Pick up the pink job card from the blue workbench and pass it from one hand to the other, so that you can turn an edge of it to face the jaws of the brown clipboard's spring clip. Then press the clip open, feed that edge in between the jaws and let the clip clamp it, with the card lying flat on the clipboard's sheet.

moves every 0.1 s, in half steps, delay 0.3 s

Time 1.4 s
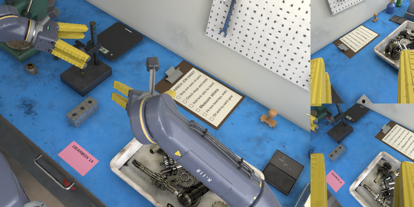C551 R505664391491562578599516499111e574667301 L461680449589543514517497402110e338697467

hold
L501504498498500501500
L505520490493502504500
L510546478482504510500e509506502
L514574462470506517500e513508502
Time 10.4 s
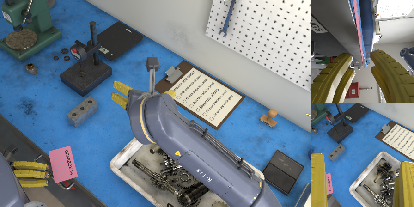C551 R505664391491562578599516499110e574667301 L429764381600500502500400500030e302730422

L531500499500496500500
L525500501
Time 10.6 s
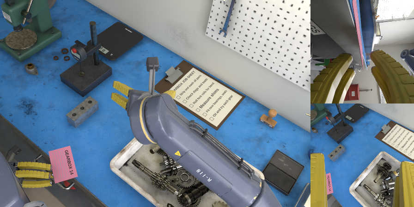C551 R505664391491562578599516499110e574667302 L433764381600500503500400500030e304733421

L515500500500498500500
L506500500
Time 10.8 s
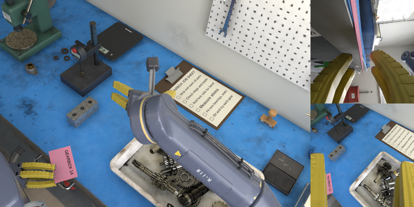C551 R505664391491562578599516499110e574667302 L436764381600500505500400500030e306736419

hold
hold
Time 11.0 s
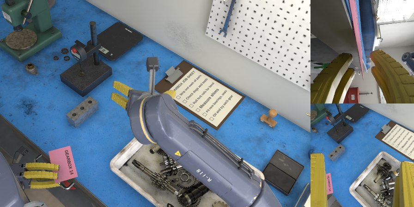C551 R505664391491562578599516499110e574667302 L439764381600500506500400500030e307738418

L498500501500500500470
hold
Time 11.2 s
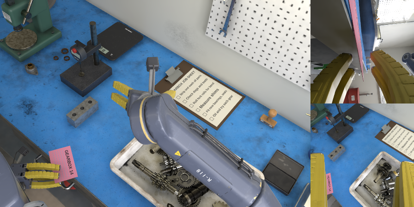C551 R505664391491562578599516499110e574667302 L439764381600500506500400500030e308739417

L500500500
hold
hold
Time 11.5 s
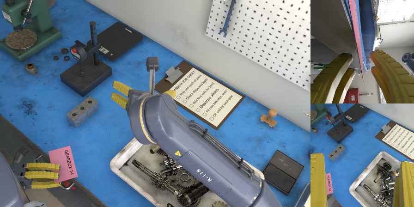C551 R505664391491562578599516499110e574667301 L439764381600500506500400500030e308739417

hold
L500492500
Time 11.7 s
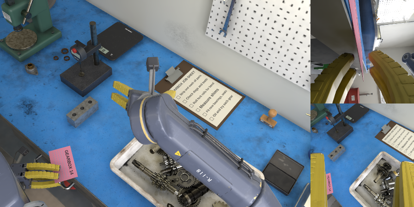C551 R505664391491562578599516499110e574667301 L439764381600500506500400500018e308739417

L501478502
L506462507500504500500
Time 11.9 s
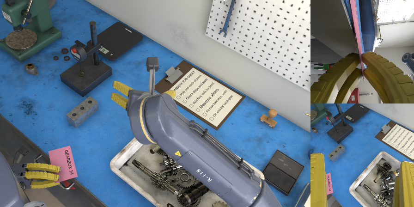C551 R505664391491562578599516499110e574667301 L439764381600500506500400500000e308739417

L513448517500512500500
L521444529500522500500
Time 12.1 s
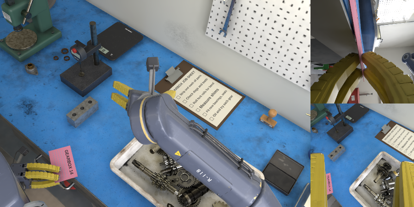C551 R505664391491562578599516499110e574667301 L439763381600500506500400500000e307739418

L530444539500532500500
L536446546500536500500
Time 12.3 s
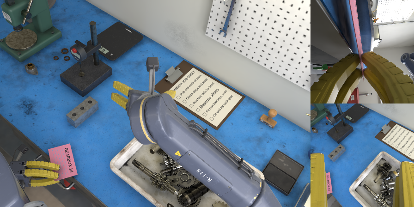C551 R505664391491562578599516499110e574667302 L440759382600500505500400500000e307738418

L537444547500536500500
L536438545500530500500
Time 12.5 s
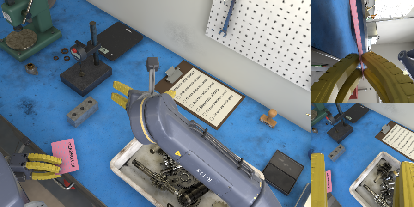C551 R505664391491562578599516499110e574667302 L442753384600500498500400500000e308734425

L540428544500520500500
L544420543500514500500
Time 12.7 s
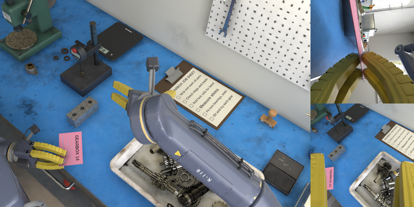C551 R505664391491563577599516499110e574667302 L446747389599500484500400500000e311728434

L544416543500512500500
L544418541499510498500e529498521
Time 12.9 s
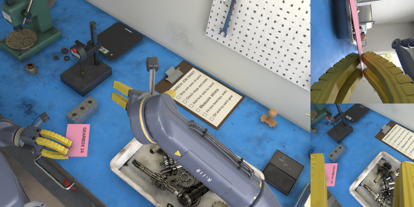C551 R505664391491563577599516499110e574667302 L451739396596500471500400500000e317720445

L540424536499508498500e527508513
L535428533499508498500e533500519
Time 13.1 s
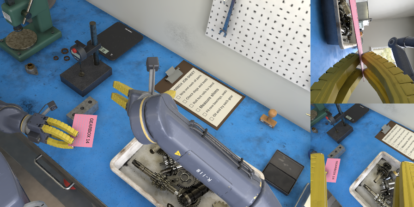C551 R505664391491563577599516499110e574667302 L454732399594500467501400500000e318718448

L539424539499510498500
L541418540499510498500
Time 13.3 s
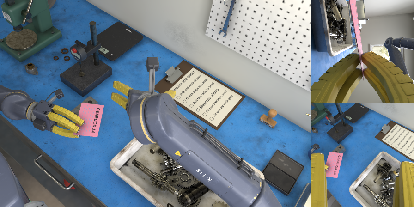C551 R505664391491563577599516499110e574667302 L459723404593501463501400500000e322717451

L535430533500508500500
L526448526500504500500
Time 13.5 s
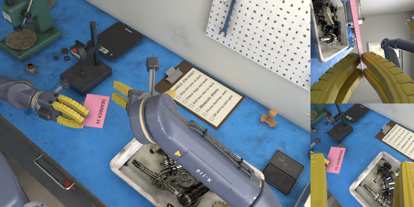C551 R505664391491562578599516499110e574667302 L463715407592500460500400500000e325717453

L515472514499502498500
hold
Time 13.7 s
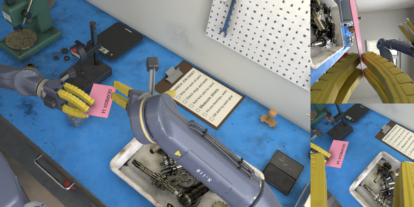C551 R505664391491563577599516499110e574667302 L468707412590500457500400500000e330716456

L500500500
hold
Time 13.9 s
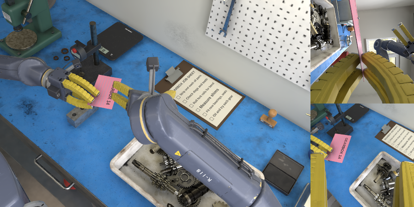C551 R505664391491563577599516499110e574667302 L471701415589500455500400500000e334714459

hold
R498502501
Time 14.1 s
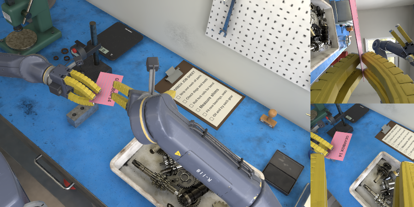C551 R505664391491562578599516499110e574667302 L471699415589500454500400500000e335715459

R496508499496496501500
R489516499495492504500e499504498
R485522498491488505500e501506496
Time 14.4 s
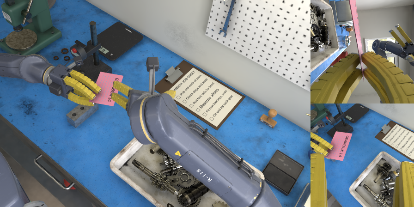C551 R505664391491562578599516499110e574667301 L471699415589499454500400500000e335715459

R478530496490484507500e501510496
R473536493486480510500e501514496
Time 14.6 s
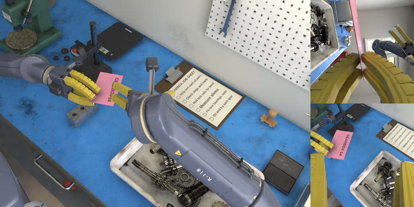C551 R504666391488564576598517501110e574667301 L471699415589499454500400500000e335715459

R468540491485478513500e501516496
R462540491484476515500e501516496
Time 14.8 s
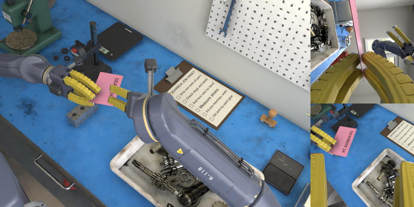C551 R503668390484566573598519505110e574667301 L471699415589499454500400500000e335715459

R457540488485474519500e500518494
R454536485485472525500e500522492
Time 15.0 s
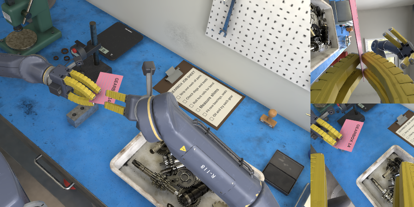C551 R499672390475569568597523511110e574669301 L471699415589499454500400500000e335715459

R453532483484474530500e499524490
R454528486486476536500e499526490
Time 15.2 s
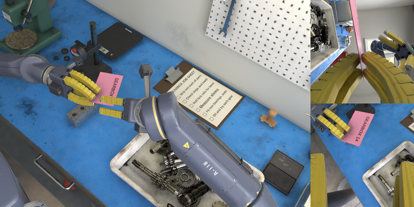C551 R495677389465571561594530519110e574671301 L471699415589499454500400500000e335715459

R455520488489478539500e499528488
R460512491490482543500e499526488
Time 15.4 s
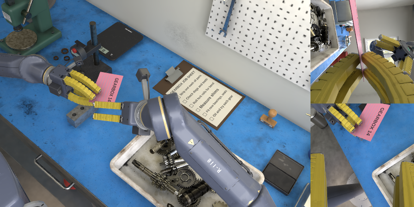C551 R490681387452570553588540526110e574673300 L471699415589499454500400500000e335715459

R463506496490486545500e499526488
R473500506491492547500e497528488
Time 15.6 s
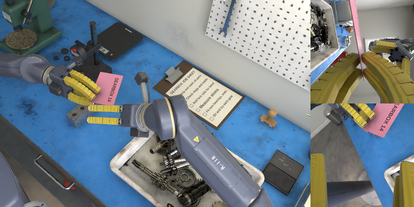C551 R485684385439565545579553530110e574675299 L471699415589499454500400500000e335715459

R481498514493498546500e497528488
R492498521493504546500e498526486
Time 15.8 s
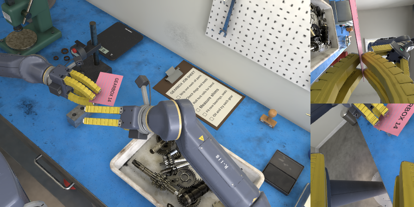C551 R480685385426556538567566533110e574678298 L471699415589499454500400500000e335715459

R502500529493510546500e497526484
R512502534492516542500e495526485
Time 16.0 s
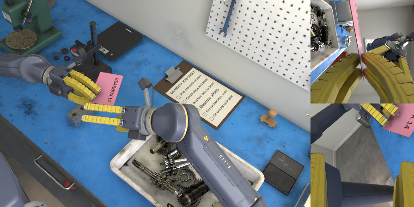C551 R478684386417544535554578532110e574681297 L471699415589499454500400500000e335715459

R520508540491520538500e495526485
R527516542489522534500e496522487
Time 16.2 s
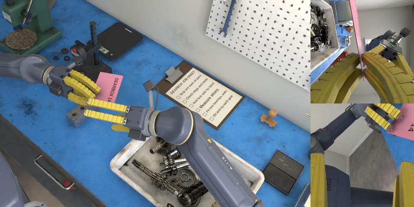C551 R477684388412530536541587528110e573684295 L471699415589499454500400500000e335715459

R531522543488524531500e496520487
R535528540489524526500e496518487
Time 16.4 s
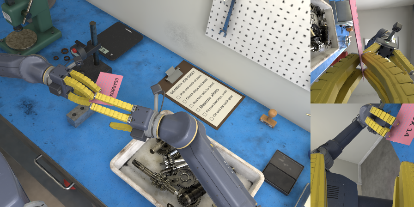C551 R479685392410518541529593523110e573686294 L471699415589499454500400500000e335715459

R536532537490524522500e497516488
R535534533489522518500e497514488
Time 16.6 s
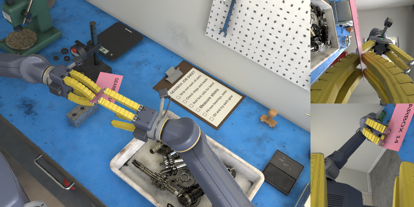C551 R482687397412509547519597517110e573689292 L471699415589499455500400500000e335715459

R533534528489520514500e497512490
R528532523490518509500e497510490
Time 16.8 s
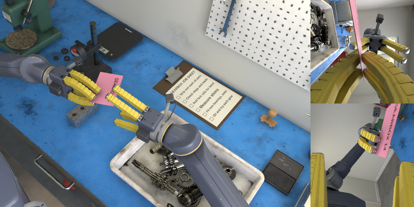C551 R486690401416503555511599511110e572691291 L471699415589499454500400500000e335715459

R522528518492514507500e498508494
R516522512493510506500e499504496
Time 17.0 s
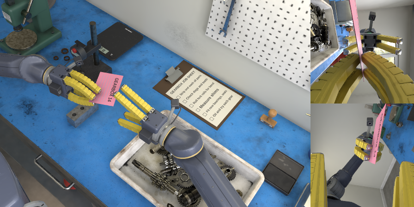C551 R490694405421500561505600506110e572692290 L471699415589499454500400500000e335715459

R512512507495506504500e499502496
R505504503498504501500e499500498
